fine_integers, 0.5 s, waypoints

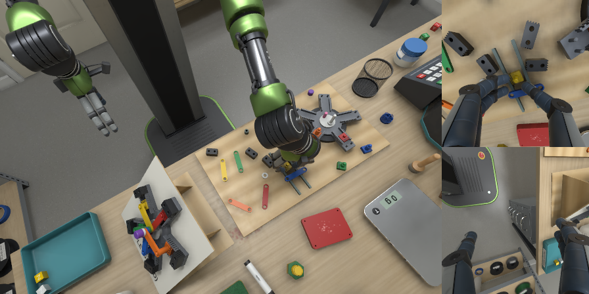R 191 -221 164, 29 0 -96, 96 0 29, 126, tips 0 -75 146, 12 74 147, -12 74 147. L 547 155 45, -3 -4 -100, 46 89 -5, 19, tips 0 19 146, 12 -18 146, -12 -18 146. Base. Camera 685 -86 697, -40 15 -90, 50 86 -8
19133,-22127,16361,20628,20605,3111,12610,0,-7487,14558,1151,7370,14671,-1151,7370,14671,54671,15466,4462,-7380,-30380,774,1950,0,1882,14597,1151,-1772,14642,-1151,-1784,14631,0,0,0

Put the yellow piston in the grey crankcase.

19126,-22143,16392,20621,20599,3120,12610,0,-7483,14560,1151,7362,14674,-1152,7362,14674,54635,15386,3790,-7316,-30424,762,1132,0,1332,14497,1152,-1322,14642,-1151,-1384,14631,-9,17,1
